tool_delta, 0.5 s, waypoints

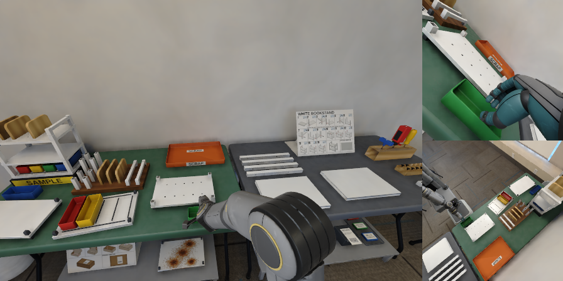R -32 621 462, -2 98 21, -11 -21 97, 17, tips 12 24 104, 18 54 105, 3 54 105. Base. Camera 1439, 0 52 86, 100 0 0

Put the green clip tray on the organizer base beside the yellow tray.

R499489545501501500501t500500500i500500500m500500500 B500500500
